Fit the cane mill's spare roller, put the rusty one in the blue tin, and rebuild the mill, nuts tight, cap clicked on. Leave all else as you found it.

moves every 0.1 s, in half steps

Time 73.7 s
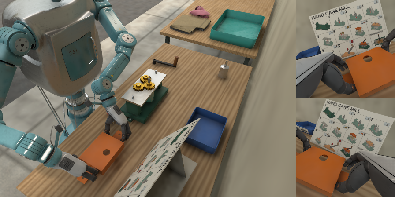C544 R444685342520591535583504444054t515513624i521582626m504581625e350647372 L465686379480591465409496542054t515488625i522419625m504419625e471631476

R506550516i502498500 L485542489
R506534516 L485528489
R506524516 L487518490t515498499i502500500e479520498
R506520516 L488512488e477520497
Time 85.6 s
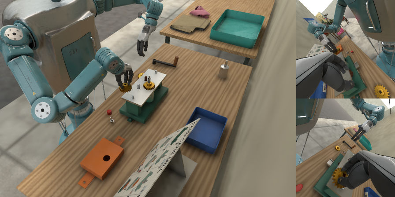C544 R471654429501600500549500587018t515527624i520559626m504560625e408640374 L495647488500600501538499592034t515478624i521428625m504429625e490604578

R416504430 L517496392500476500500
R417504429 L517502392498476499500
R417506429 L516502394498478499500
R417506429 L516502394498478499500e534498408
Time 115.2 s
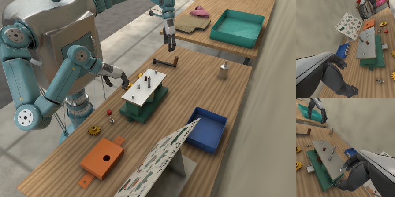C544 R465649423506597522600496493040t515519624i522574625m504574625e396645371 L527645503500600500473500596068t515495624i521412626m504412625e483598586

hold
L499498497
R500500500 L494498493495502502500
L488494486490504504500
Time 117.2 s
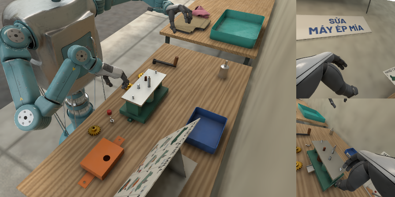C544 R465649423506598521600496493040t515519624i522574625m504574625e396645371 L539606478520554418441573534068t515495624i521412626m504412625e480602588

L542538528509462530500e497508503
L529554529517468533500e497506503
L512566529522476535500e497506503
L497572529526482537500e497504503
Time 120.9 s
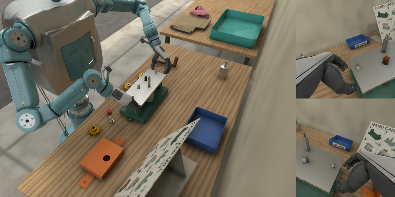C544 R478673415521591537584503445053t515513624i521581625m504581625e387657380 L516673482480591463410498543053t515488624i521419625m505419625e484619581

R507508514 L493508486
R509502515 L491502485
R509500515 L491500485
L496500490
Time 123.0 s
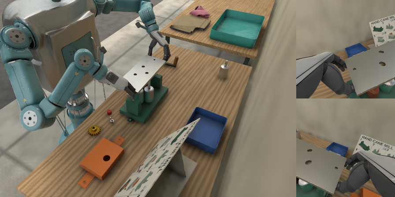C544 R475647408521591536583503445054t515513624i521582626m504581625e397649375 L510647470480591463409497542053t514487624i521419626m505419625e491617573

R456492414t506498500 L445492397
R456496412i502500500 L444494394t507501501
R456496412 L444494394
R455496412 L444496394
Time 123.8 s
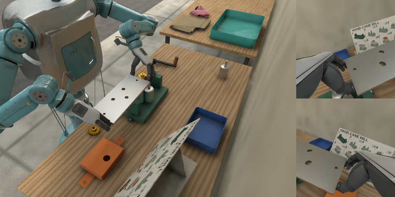C544 R456647369521591536583503445054t515512625i521581626m504581625e362639363 L491647431480591464410497542054t515488625i521419626m505419625e500627525

R456496414 L444496396e479498385
R456498412t507499500 L444494396e473494389
R456498412 L444496396e466492395
R456502412i502500499 L444500396e457490400
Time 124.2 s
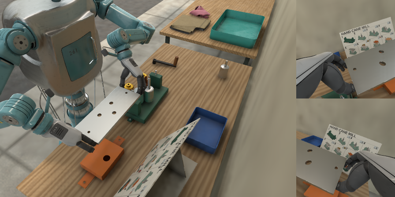C544 R445647346521591537583503445054t515512625i521581626m504581625e353635362 L480648408480591464410497543053t515488625i521419625m505419625e495626503

R457512417 L447508400t508500500e452492408
R466534432 L453530415i502500501e460492429
R475556451 L462554434e476482453
R488572476t507499499 L476570460e482500475
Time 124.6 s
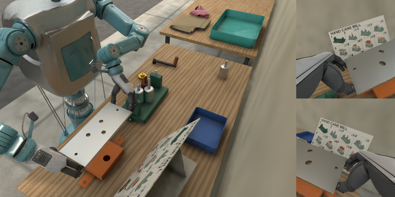C544 R438655332521591537583503445054t515512625i521581625m504581625e350635363 L473655394480591464410497543053t515488624i521419625m505419625e488624489

R495580496 L485578479
R501586507i502500501 L489582489
R503588508 L490582492i501500500
R505586509 L490582494e480536502
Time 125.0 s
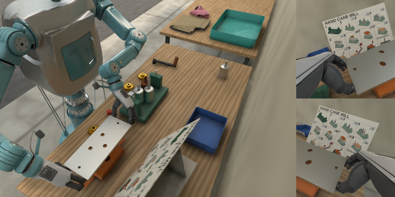C544 R436676330521591537583503445054t515513624i521581625m504581625e350642368 L472676392480591464410497543053t515488624i521419626m505419625e484632489

R505580509t506498501 L492580494e480532500
R504568510 L492566492e481528499
R504554510 L492550492e482522497
R505536509 L490530492
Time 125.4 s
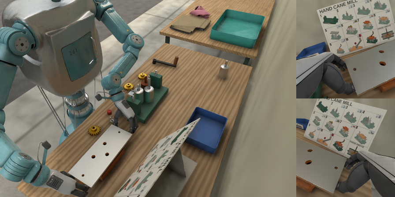C544 R436690330520591536583503445054t516512624i521581626m504581625e352648372 L472690392480591464410497543053t515488624i521419626m505419625e481638490

R505522509 L490518494
R505516509i501500500 L490514494
R505514509 L492512492t508500500
R505508509
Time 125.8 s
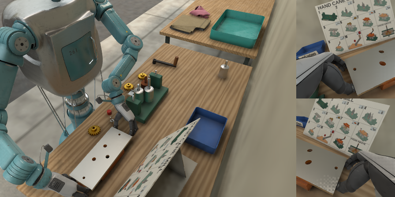C544 R436693330521591536584503445054t515512624i521581625m504581625e353649373 L472694392480591463410498543054t515488624i521419626m505419625e479640490

L492498492
hold
hold
R500500500t506497500i502503500m500502500 L497498503t508502500i502497499m500497500
R495498491 L502496512
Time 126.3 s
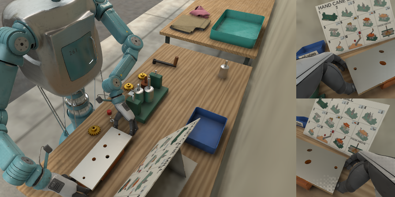C544 R436694329521591536584503445055t516512625i521581625m504582625e353649373 L472694393480591463410498543054t517488624i522418625m505419625e479640491

R492494484t504496500 L506494516
R489484480i499501500 L510484517t504502500i499499500
R492456488497496501500t498499500 L506454511503502499500t501501500e524476506
R497424497496490500500t496501500i499500500 L503422503506504496500t495500500i499501501e526456494
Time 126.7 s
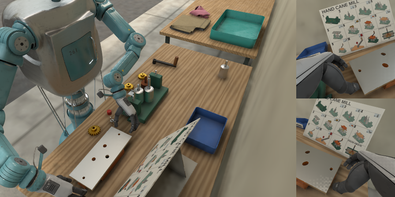C544 R434687326520591536585503447060t519508625i522584625m504583625e353647371 L473686396480591464410498544059t522490624i522416625m505417625e483638494

R500404500494486500500t496502500 L500402500507506494500t493500500e525446487
R502396501494486500500t497502500 L500392500507506494500e522442483
R502394501493486501500 L500390500509506495500t497500500e520440482
R503392503493486501500 L501390503509508495500e518436484
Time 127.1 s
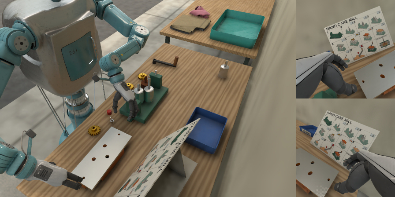C544 R435667326516593533590500455058t516510625i522584625m504583625e351638365 L473666396482593469412499548058t516490624i522417626m505416625e488626491

R507396514494484500500 L506394518509508495500e521438496
R514404530494482500500 L514404538509508493500e527444513
R526426556491482501500 L525430565509508493500e537458541
R537448578491482501500 L534456584509508493500e544474566
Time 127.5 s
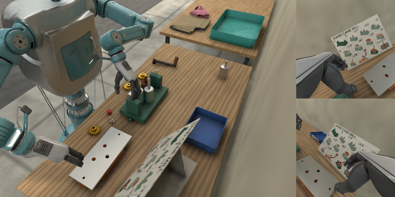C544 R439646335511595528595498469058t515510625i522584625m504583625e352630360 L477645406486596477415501553058t515490624i522417626m505416625e494614494

R544474592493484501500 L540480597509508495500e543488583
R547490595494486500500 L540494601509508495500e539496594
R546498597494486500500 L539500603509506495500e533496598
R544500596494486500500 L539502603509506495500e525496601
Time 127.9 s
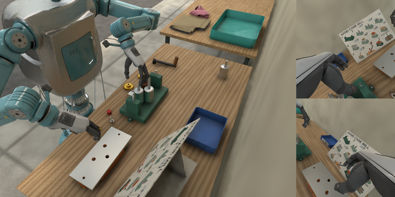C544 R448644356508597524598497479058t515510625i522584625m504583625e357631359 L486643429489598483419501558058t515490624i522417626m505416625e502612513

R546500597494486500500 L541502604509506495500e518494607
R546498597494484500500 L541502604508506497500e510494610
R546500597496484500500 L539502603508506497500e501492611
R546500597496486500500 L538500600509508495500e492488612
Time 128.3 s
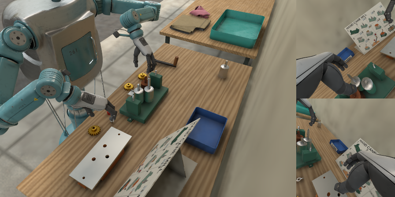C544 R458644377505598520599497490058t515510625i522584625m504583625e369635360 L495643451492599488422501562058t515490624i522417626m505416625e505611537

R546498597494486500500 L540500601509508495500e483486614
R544498596494486500500 L539500603507506494500e471486616
R546500597494486500500 L539500603507506494500e461482614
R545500599494486500500 L538500600509506495500
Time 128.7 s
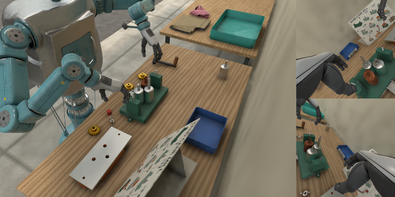C544 R467644395503599516600497500058t515510625i522584625m504583625e387639363 L502643471496600493425502566058t515490624i522417626m505416625e499608562

R543500598494486500500 L538498600509506495500
R544500596494486500500 L539498599506506496500
R546500597494486500500 L534500590506506496500
R546498597494486500500 L528500572506504496500
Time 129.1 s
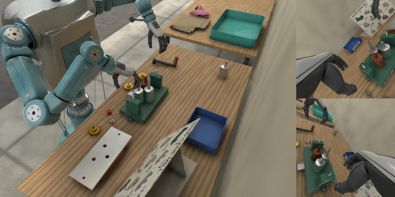C544 R478644419501599511599497512058t515510625i522584625m504583625e406640372 L511643494500600498428501569058t515490624i522417626m505416625e486603583

R544500596494486500500 L515500541
R544500596494486500500
R544500596494486500500e571476553
R543498598494486500500e567452541
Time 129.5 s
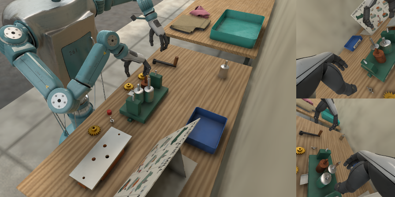C544 R488644440500600505598499522058t515510625i522584625m504583625e422636384 L512643497500600499428500570058t515490624i522417626m505416625e482602587

R544500596494486500500e563446541
R544502592494486500500e556460554
R534516575496488498500
R524528551496492498500
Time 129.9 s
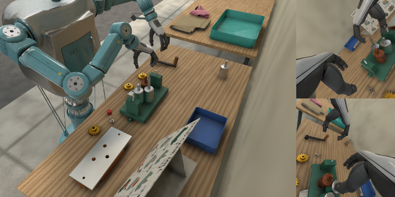C544 R496645456500600501595500530058t515510625i522584625m504583625e434628394 L512643497500600499428500570058t515490624i522417626m505416625e482602586

R512522524 L500500500
R503508508
hold
hold
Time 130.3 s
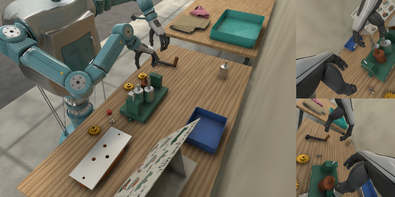C544 R497648460500600500595500532058t515510625i522584625m504583625e435629397 L512643497500600499428500570058t515490624i522417626m505416625e482602587

R501528498t500497500i500502500m500503500
R501556498
R499566497t500498500
R498564499
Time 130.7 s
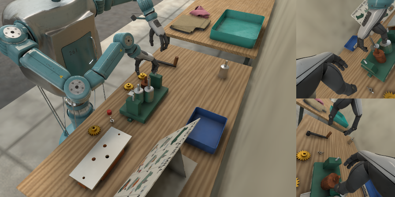C544 R497659459500600500595500532063t515508625i522586625m504586625e432634397 L512643497500600499428500570058t515490624i522417626m505416625e482602587

R500554500503500499500
R500544500
R500536500
R500532500
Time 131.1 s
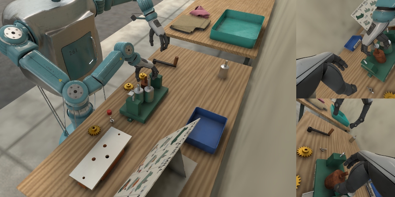C544 R497669459500600501595499532063t515508625i522586625m504586625e429639397 L512643497500600499428500570058t515490624i522417626m505416625e482602587

R500530500
R500530500
R500530500
R500528500
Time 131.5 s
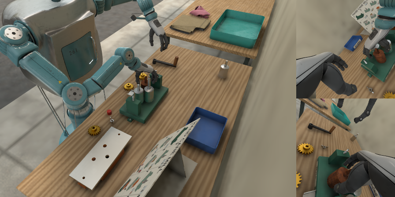C544 R497675459500600501595499532063t515508625i522586625m504586625e427642397 L512643497500600499428500570058t515490624i522417626m505416625e482602587

R500518500
hold
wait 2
Rt500505500i499495500m500495500
hold
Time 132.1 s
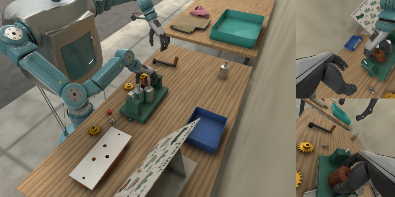C544 R497677459500600501595499532062t515508625i522586625m504586625e426643397 L512643497500600499428500570058t515490624i522417626m505416625e482602587

Ri500495500m500495500
Rt500504500i500495500m500495500
Rt500504500i500495500m500495500
Rt500504500i500495500m500496500
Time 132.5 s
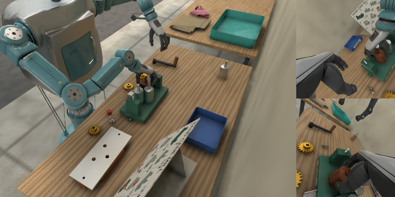C544 R497677459500600501595499532049t515514625i521578625m504578625e426643397 L512643497500600499428500570058t515490624i522417626m505416625e482602587

Rt500499500i500495500m500496500
Ri500495500m500496500
Rt500508499i500496499m500498500
Rt501524495i500486497m500494498
Rt503537489i499478493m500489496
Rt503539487i499475492m500487496
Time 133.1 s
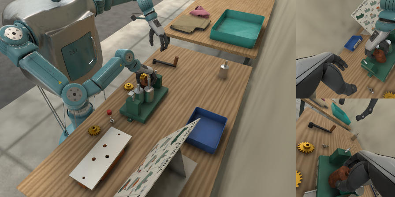C544 R497677459500600501595499532042t516517624i521573625m504575625e426643397 L512643497500600499428500570058t515490624i522417626m505416625e482602587

R500500500t503540487i499473492m500485496
hold
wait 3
R501492498
R501484498
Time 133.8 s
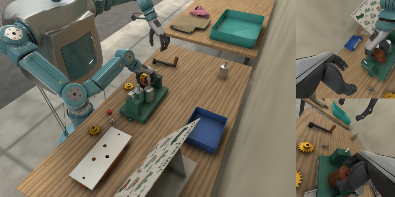C544 R497677459500600501595500532041t516517624i522573625m504574625e427643397 L513643497500600499428500570058t515490624i522417626m505416625e482602587

R500470500
R499456502
R499444502
R499432502e519468495
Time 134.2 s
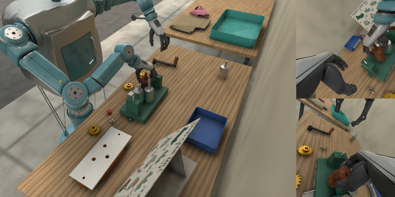C544 R497669459500600501595500532041t515517624i522573625m504574625e428641397 L513643497500600499428500570058t515490624i522417626m505416625e482602587

R499430502e521466496
R499436502e520468500
R499442502e517472501
R502438501e517470501
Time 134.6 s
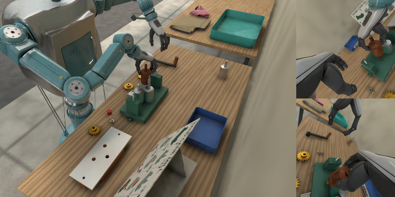C544 R497658459500600501595499532041t515517624i522573625m504574625e432634396 L513643497500600499428500570058t515490624i522417626m505416625e482602587

R500440500e517470501
R500440500e517468501
R498440499e516468502
R499438502e516468504
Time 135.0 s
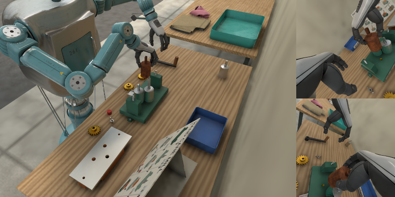C544 R497645459500600501595499532041t515517624i522573625m504574625e435628397 L513643497500600499428500570058t515490624i522417626m505416625e482602587

R500440500e516466504
R502444496e514468502
R508450480498504499500e509472495
R514460460497510501500e502476486
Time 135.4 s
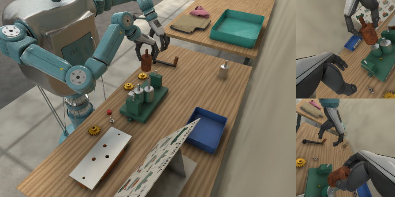C544 R498635456500600501595499530041t515517624i522573625m504574625e438622397 L513643497500600499428500570058t515490624i522417626m505416625e482602587

R522476442499514502500e495482476
R527488429500516500500e489490469
R533492421498518499500e485494468
R535492417498520499500e486490470
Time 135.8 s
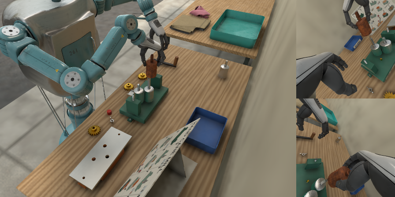C544 R504633443500600500598500519041t515517624i522573625m504574625e436620392 L513643497500600499428500570058t515490624i522417626m505416625e482602587

R535492417498520499500e486490472
R533492416498520499500e488488476
R533492416500520500500e490486478
R535492417500520500500e491484481
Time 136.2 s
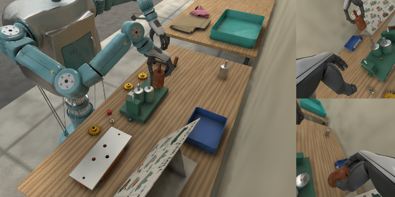C544 R512634422500600501600500503041t515517624i522573625m504574625e433618386 L513643497500600499428500570058t515490624i522417626m505416625e482602587

R533492416498520499500
R533490416498520499500
R533490416498520499500
R534494419498520499500
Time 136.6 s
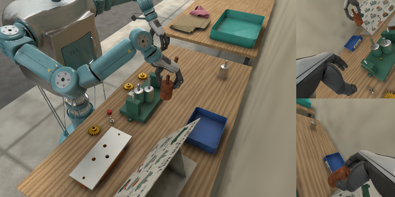C544 R520634404499600500599501488041t515517624i522573625m504574625e433615384 L513643497500600500428500570058t515490624i522417626m505416625e482602587

R530512428498518499500
R525532441498514499500m501485494
R512550466498508499500
R502556490
